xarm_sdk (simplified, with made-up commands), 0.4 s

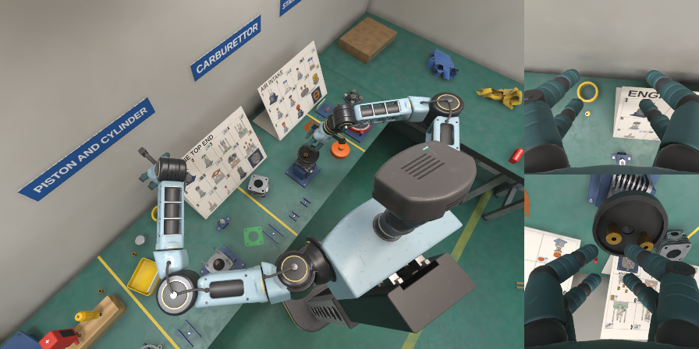R 482 -133 220, 30 24 -92, -63 78 0, 26, tips 19 -21 131, 19 21 131, -19 21 131, -19 -20 131. L 587 445 340, 59 26 -77, 40 -92 0, 68, tips 18 43 132, 19 -41 132, -19 -41 132, -19 41 132. Base. Camera 56 337 1144, 38 -22 -90, -49 -87 0
right.set_servo_cartesian([481.6, -133.4, 220.4, -179.7, 22.4, -140.8])
right.set_gripper_position(197)
right.move_thumb(19.0, -21.2, 130.6)
right.move_index(18.6, 20.9, 131.2)
right.move_middle(-18.6, 21.0, 131.1)
right.move_ring(-18.6, -20.5, 131.0)
left.set_servo_cartesian([587.3, 444.7, 340.1, 179.8, -39.7, 23.8])
left.set_gripper_position(517)
left.move_thumb(18.2, 43.3, 131.8)
left.move_index(18.6, -40.8, 131.7)
left.move_middle(-18.6, -41.3, 131.6)
left.move_ring(-18.6, 41.1, 131.7)
base.move(0.0, 0.0, 0.0)

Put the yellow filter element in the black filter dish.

right.set_servo_cartesian([502.0, -169.6, 237.7, -177.6, 13.6, -127.9])
right.set_gripper_position(198)
right.move_thumb(19.0, -21.3, 130.6)
right.move_index(18.6, 20.8, 131.3)
right.move_middle(-18.6, 21.3, 131.0)
right.move_ring(-18.6, -20.8, 130.9)
left.set_servo_cartesian([596.1, 530.6, 299.0, 179.7, -40.2, 31.5])
left.set_gripper_position(715)
left.move_thumb(18.2, 55.6, 131.2)
left.move_index(18.6, -55.0, 131.0)
left.move_middle(-18.6, -55.5, 130.8)
left.move_ring(-18.6, 55.3, 131.0)
